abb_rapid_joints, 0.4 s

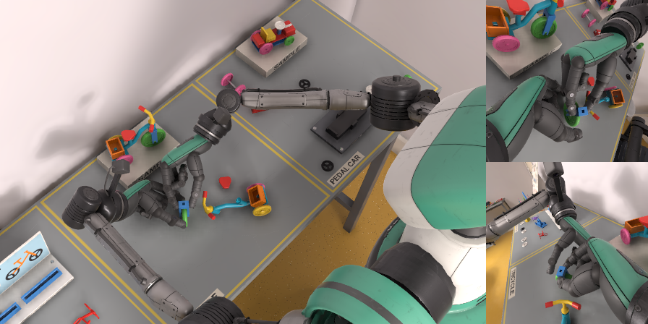R joints 62 13 -65 63 111 -55 -5, 490 134 64, -61 54 -57, 68 73 -2, 8, tips 16 29 124, 16 59 126, 7 45 65, -10 43 57, -21 41 52. L joints 47 19 -17 58 75 -103 2, 493 139 34, -77 -45 -45, -64 61 47, 49, tips 15 -3 125, 15 -89 126, 6 -44 68, -10 -40 61, -22 -39 55. Torso joints 241. Base. Camera 35 566 1277, 30 -41 -86, -74 -67 6
T_ROB_R: MoveAbsJ [62.2,13.4,-65.5,63.4,110.6,-55.1,-4.5], vmax, fine, tool0;
T_ROB_R: g_MoveTo 8.5;
T_ROB_R: Set_thumb [15.5,28.6,124.1];
T_ROB_R: Set_index [15.6,59.2,125.7];
T_ROB_R: Set_middle [6.6,45.0,64.5];
T_ROB_R: Set_ring [-9.9,42.8,56.7];
T_ROB_R: Set_little [-21.5,41.2,51.6];
T_ROB_L: MoveAbsJ [47.0,18.9,-16.5,58.1,74.8,-103.5,1.7], vmax, fine, tool0;
T_ROB_L: g_MoveTo 49.2;
T_ROB_L: Set_thumb [15.1,-2.6,124.5];
T_ROB_L: Set_index [14.8,-89.2,125.6];
T_ROB_L: Set_middle [6.4,-44.3,68.5];
T_ROB_L: Set_ring [-9.7,-40.2,60.8];
T_ROB_L: Set_little [-21.6,-39.2,55.0];
Set_torso [241.4];
Set_base [0.0,0.0,0.0];

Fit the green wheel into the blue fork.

T_ROB_R: g_MoveTo 0.0;
T_ROB_R: Set_thumb [15.9,36.3,122.2];
T_ROB_R: Set_index [16.5,50.9,123.2];
T_ROB_R: Set_middle [6.6,45.0,64.7];
T_ROB_R: Set_ring [-10.0,43.0,56.3];
T_ROB_R: Set_little [-20.9,40.4,52.3];
T_ROB_L: MoveAbsJ [49.4,18.8,-16.7,55.0,74.6,-104.0,0.6], vmax, fine, tool0;
T_ROB_L: g_MoveTo 49.3;
T_ROB_L: Set_index [14.9,-89.9,125.6];
T_ROB_L: Set_middle [6.4,-44.1,73.6];
T_ROB_L: Set_ring [-9.7,-40.4,63.9];
T_ROB_L: Set_little [-20.8,-39.1,57.6];
